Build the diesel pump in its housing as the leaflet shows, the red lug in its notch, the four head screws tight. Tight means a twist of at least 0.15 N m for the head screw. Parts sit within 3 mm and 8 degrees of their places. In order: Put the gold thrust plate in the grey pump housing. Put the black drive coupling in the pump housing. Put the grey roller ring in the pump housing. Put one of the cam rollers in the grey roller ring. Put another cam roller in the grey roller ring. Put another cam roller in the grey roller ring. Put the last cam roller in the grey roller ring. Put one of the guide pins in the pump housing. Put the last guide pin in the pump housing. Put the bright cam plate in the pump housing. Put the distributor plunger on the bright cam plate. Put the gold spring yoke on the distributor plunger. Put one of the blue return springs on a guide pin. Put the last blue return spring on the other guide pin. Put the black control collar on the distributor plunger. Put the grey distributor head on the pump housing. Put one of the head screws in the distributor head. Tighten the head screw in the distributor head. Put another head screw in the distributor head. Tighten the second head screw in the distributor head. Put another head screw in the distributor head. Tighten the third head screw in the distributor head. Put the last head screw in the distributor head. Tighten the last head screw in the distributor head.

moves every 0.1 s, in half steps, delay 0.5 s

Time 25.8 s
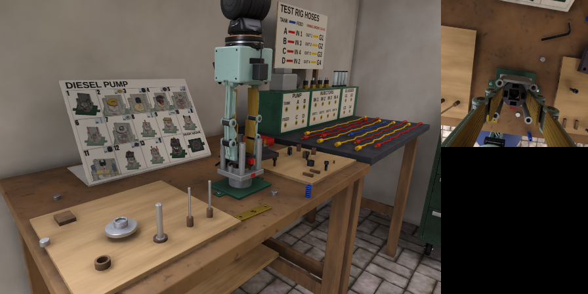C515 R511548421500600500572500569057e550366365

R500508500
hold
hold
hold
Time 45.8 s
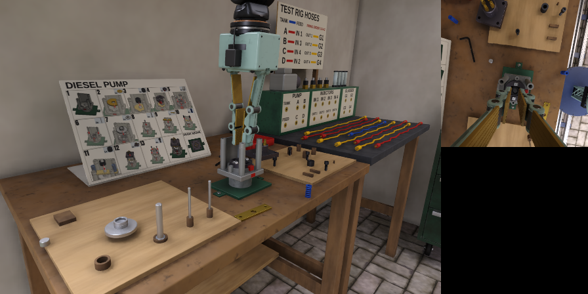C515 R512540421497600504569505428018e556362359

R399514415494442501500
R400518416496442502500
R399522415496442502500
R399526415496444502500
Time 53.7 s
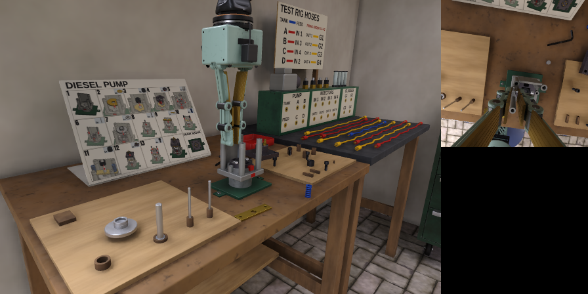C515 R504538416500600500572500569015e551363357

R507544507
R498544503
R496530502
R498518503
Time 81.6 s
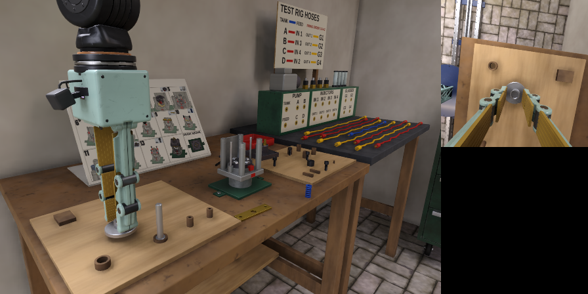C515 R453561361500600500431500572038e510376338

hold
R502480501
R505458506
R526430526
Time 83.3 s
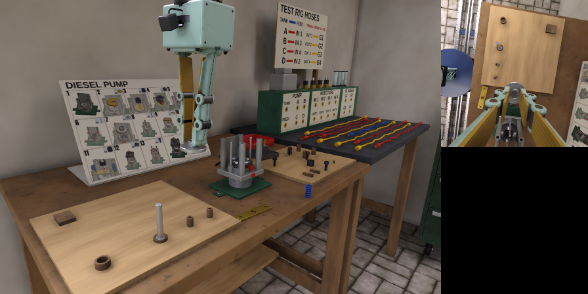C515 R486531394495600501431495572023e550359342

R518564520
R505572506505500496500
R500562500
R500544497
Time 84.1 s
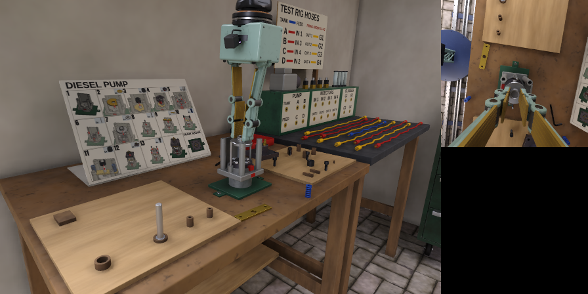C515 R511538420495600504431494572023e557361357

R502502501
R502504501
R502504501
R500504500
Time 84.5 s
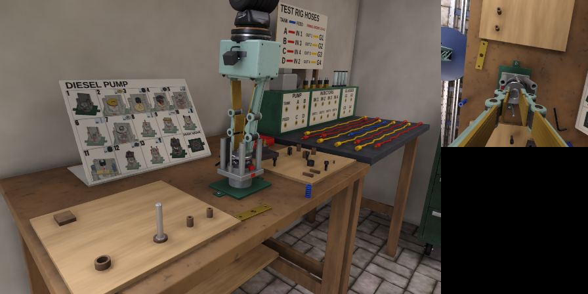C515 R511544420495600505431493572023e555363360

hold
R500502500
hold
hold
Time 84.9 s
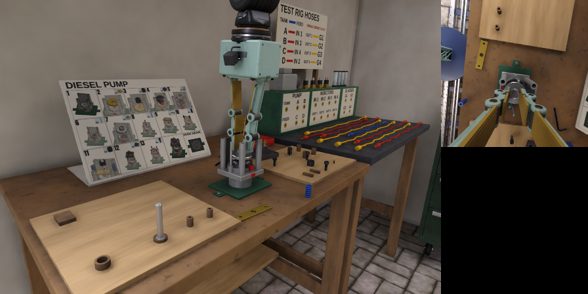C515 R512544420495600505431493572023e554363360

R500500500500500500514
R500500500500500500504
hold
hold
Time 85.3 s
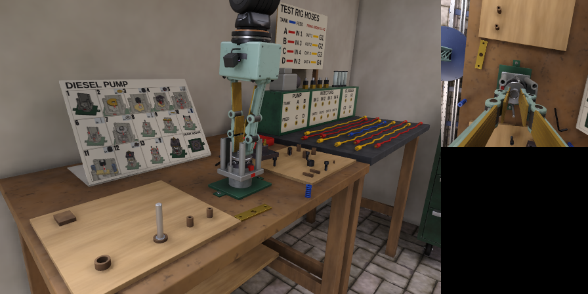C515 R512545420495600505431493572023e554364361

hold
hold
R500490500
R500474500
R500450500
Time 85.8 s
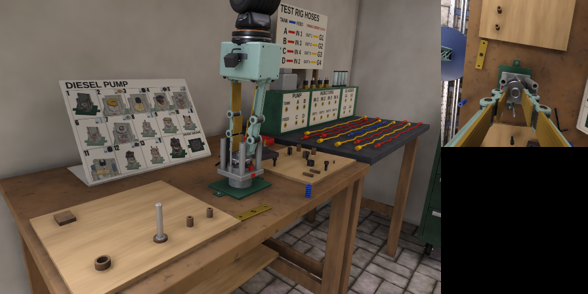C515 R512545420495600505431493572032e554364361

R498428499
R490432483500514500503
R470458456498536499503
R455484436497552498503
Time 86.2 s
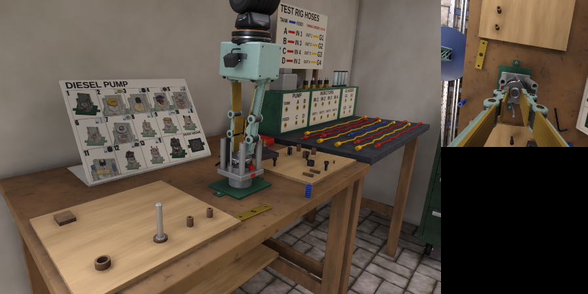C515 R512545420495600505431493572027e554363361

R451498425497556498497
R452502423496558499500
R451506425494558501500
R449508424494560501500
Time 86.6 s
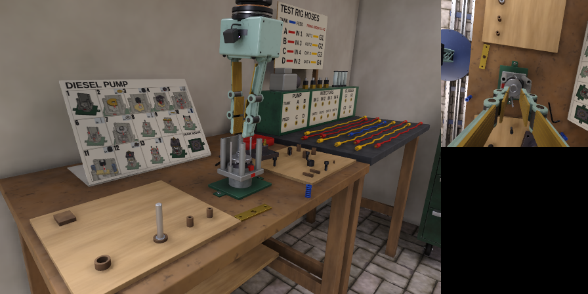C515 R511532419495600506434492575027e560358351

R447508420493562503500
R446512417493564503500
R448514415493564503500
R445516416492564504500
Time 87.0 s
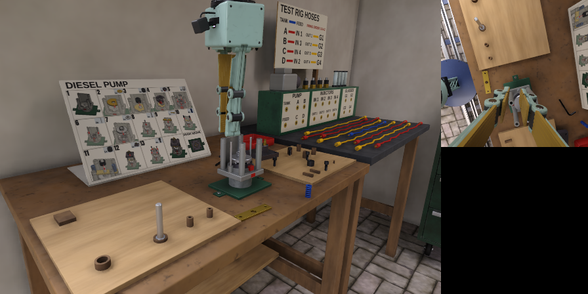C515 R501530404499600506468494595025e556357343

R443520415494566505500
R443526412494566505500
R446530417492554504500
R454534427494538505500
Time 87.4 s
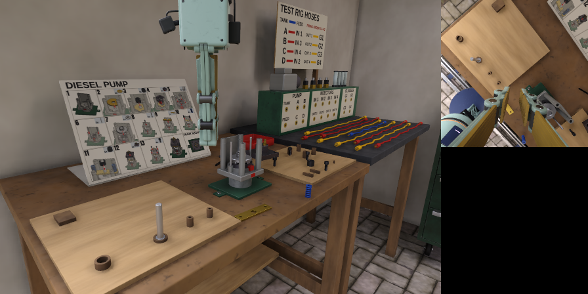C515 R490531388501600505514495599025e550357337

R466534448494520505500
R482532470
R491520489
R496510495496500502500
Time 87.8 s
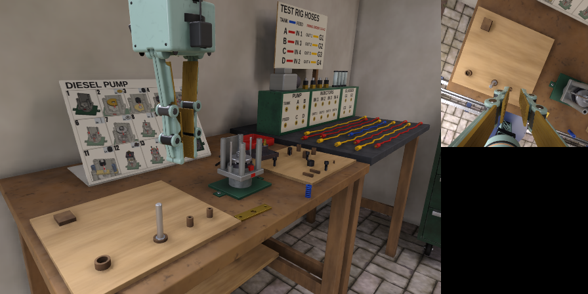C515 R478535370502600503558496581025e542359332

hold
hold
R500516500
R500534500
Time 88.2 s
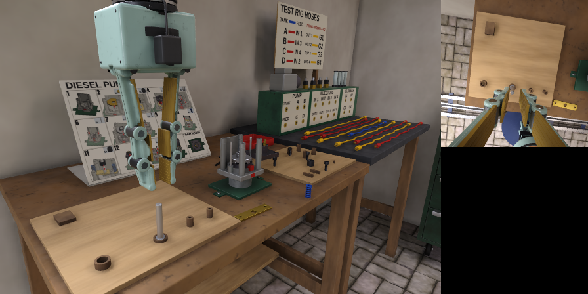C515 R471542358501600502572498569025e534362329

R500544500
R501540498
R501530498
R500520500
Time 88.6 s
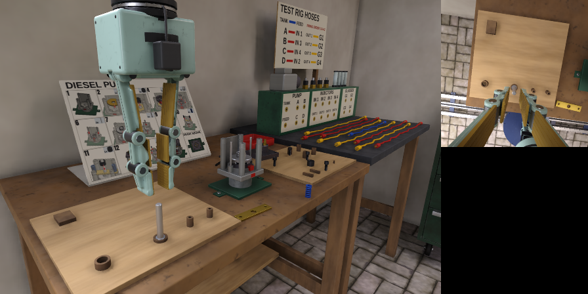C515 R470543358500600500572500569025e533362330

R500508500
hold
hold
R500500500500500500475
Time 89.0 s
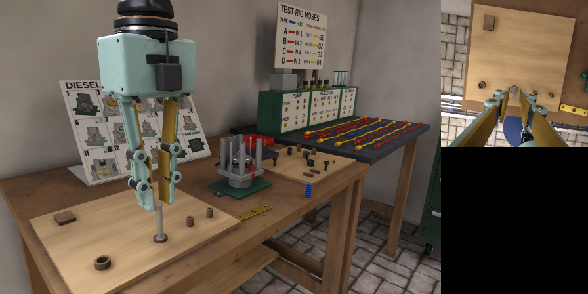C515 R470551358500600500572500569025e526366333

hold
hold
hold
hold
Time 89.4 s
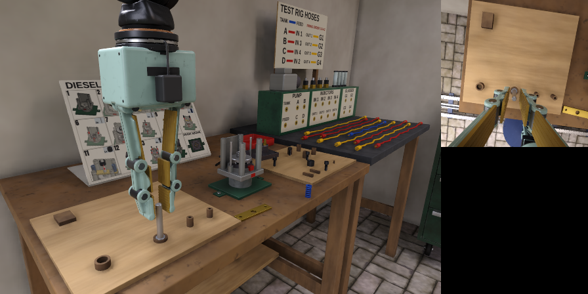C515 R470554358500600500572500569025e524367334

hold
hold
hold
R500482500
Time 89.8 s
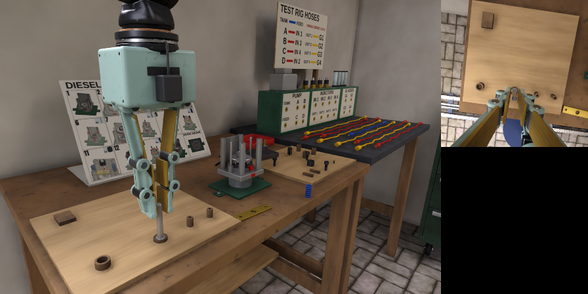C515 R470554358500600500572500569011e524367334

R502462504
R514436522
R526424546
R544424569
R554436586
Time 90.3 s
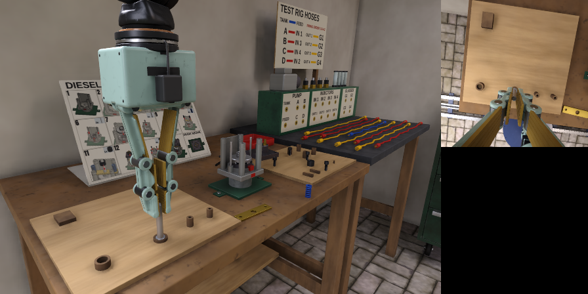C515 R470554358500600500572500569009e524367334

R560446598
R562452602
R564460606
R564466606
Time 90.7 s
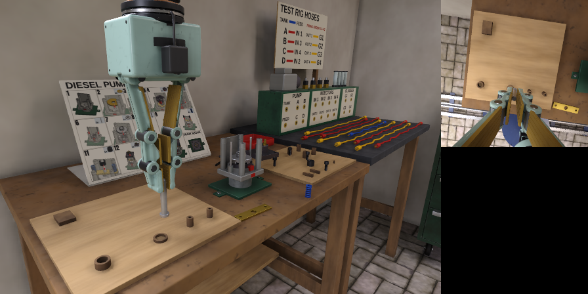C515 R473542362499600500572501569009e535361332

R566474607
R566480607
R566488607
R562498602
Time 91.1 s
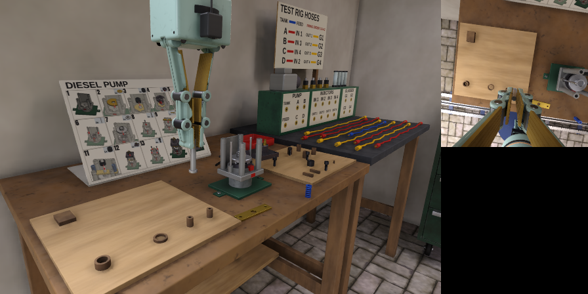C515 R485529382498600498572503569009e550357336

R550524578
R531546549
R515548523
R505536506
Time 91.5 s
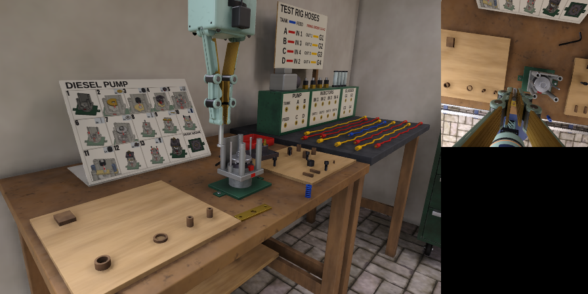C515 R499523404498600498572503569009e558357343

R500518500
hold
R501500498
hold
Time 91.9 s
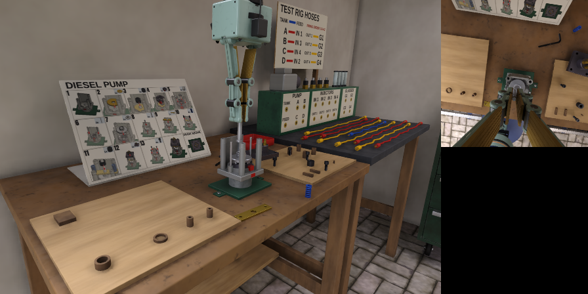C515 R509527421499600498572502569009e559360354

hold
hold
hold
R500500497
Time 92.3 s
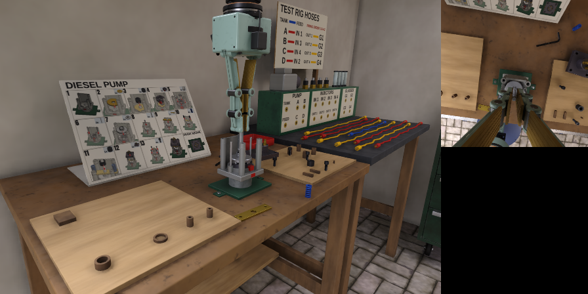C515 R510531422500600500572500569009e557361356

R500502497
R501504498
R500506500
R500508500
R500508500
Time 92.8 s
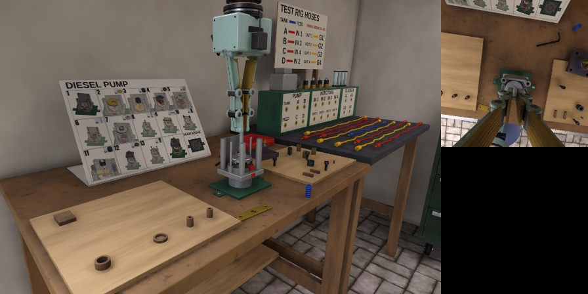C515 R510532421500600500572500569009e557361356

R502506501
R502504501
hold
hold
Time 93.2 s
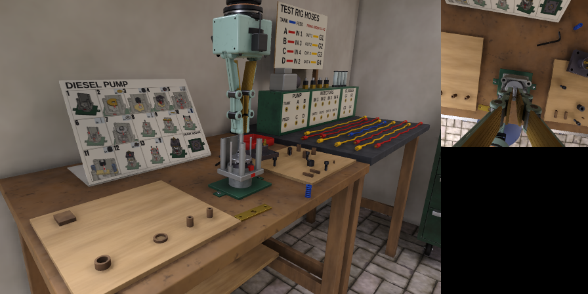C515 R510533421500600500572500569009e557361356

R500500500500500500514
R500500500500500500513
hold
hold
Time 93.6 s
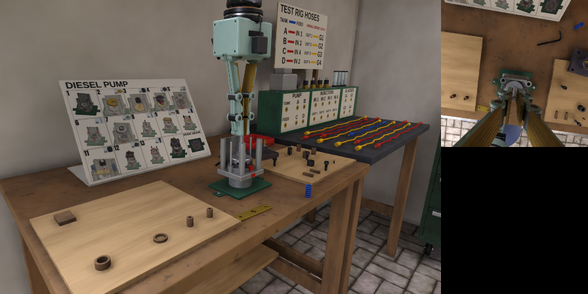C515 R510534421500600500572500569009e556362357

hold
hold
hold
R500486500
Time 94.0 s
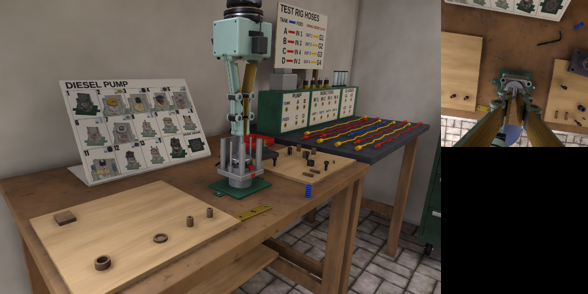C515 R510534421500600500572500569013e556362357

R500470500
R500458497500498500500
R499458494500494500514
R504470478500472500500
R506488457500448500500
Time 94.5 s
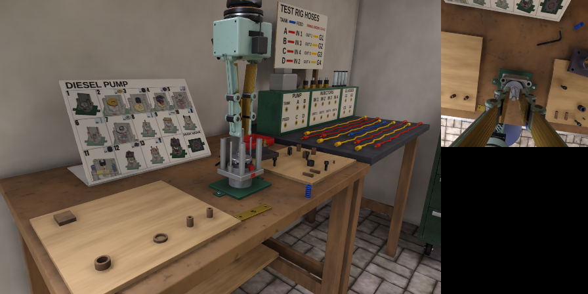C515 R510534421500600500572500569023e556362357

R508504441500428500500
R509514433498418499500
R511522429498414499500
R510530431498414499500
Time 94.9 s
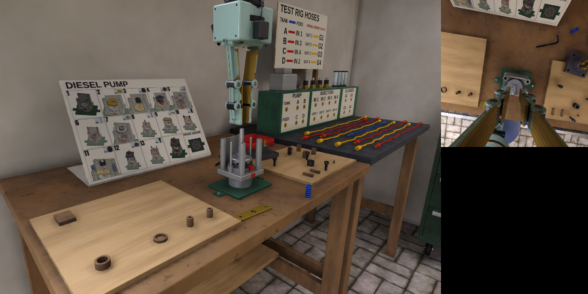C515 R510525420500600500569500572026e560359352

R510542431497414500500
R510554431497416500500
R511576434497424500500
R509594440497436500500
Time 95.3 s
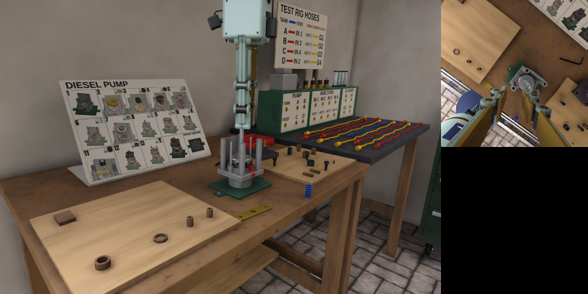C515 R512526408500600501522499598037e562356345

R507598456497462500500
R504588474497486500500
R501566488
R501544496
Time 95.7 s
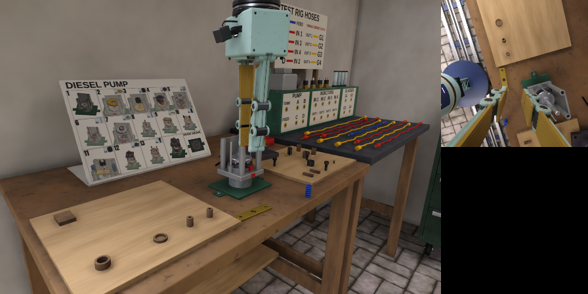C515 R514537393500600501459499591037e561356341

R501520498
hold
hold
hold
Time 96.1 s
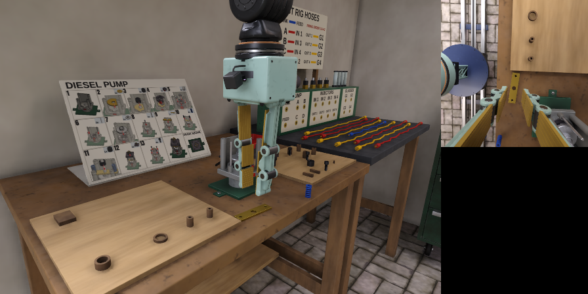C515 R515555385501600500438500579037e548362351

R500512500
R501524498
R500530500
R501526498
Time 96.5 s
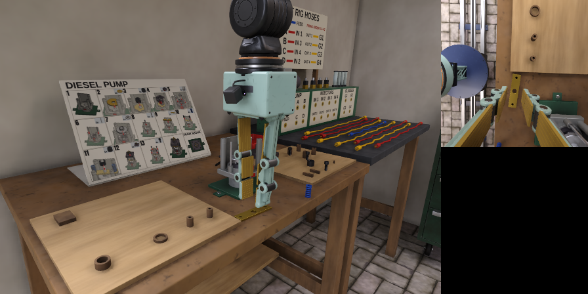C515 R515561384500600500439500579037e543365356

R500520500
R500516500502500501500
hold
hold
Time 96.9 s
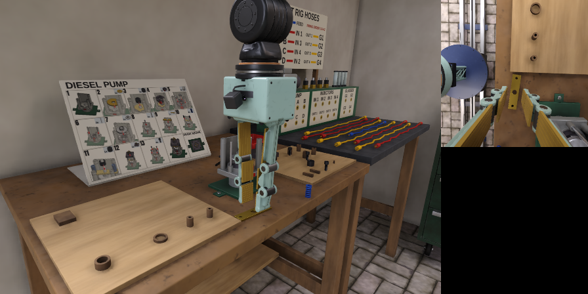C515 R515564384500600500439501579037e541367358

R500502500500500500475
hold
hold
hold
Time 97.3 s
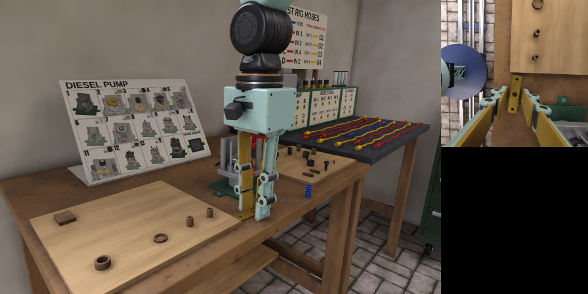C515 R515568384500600500439500579037e537370362

hold
hold
hold
hold
